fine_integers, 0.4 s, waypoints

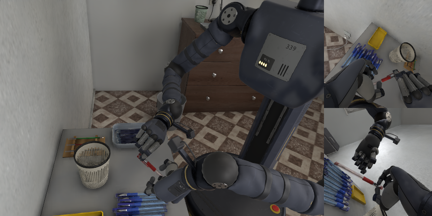R 579 -54 756, 80 12 -58, 40 62 67, 1, tips 18 34 106, 19 56 108, 7 45 65, -10 41 58, -21 41 52. L 553 2 745, -29 -81 -52, -79 -10 60, 12, tips 17 -28 106, 17 -66 108, 6 -43 74, -10 -41 66, -22 -40 60. Camera 827 317 1263, -52 -63 -58, -81 58 10
57865,-5442,75568,9130,20720,6216,99,1754,3430,10608,1892,5600,10771,652,4458,6478,-954,4131,5755,-2149,4140,5189,55325,227,74503,17935,-11432,2662,1173,1725,-2793,10649,1734,-6610,10764,623,-4323,7410,-990,-4058,6589,-2154,-3963,5976

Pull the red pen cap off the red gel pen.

57861,-5433,75526,9127,20720,6201,0,1820,3677,10405,1957,5199,10581,653,4466,6480,-970,4081,5817,-2079,4067,5243,54508,-2493,72534,17365,-11632,3656,1170,1729,-2785,10650,1743,-6668,10747,617,-4364,7490,-997,-4094,6620,-2133,-3964,5986
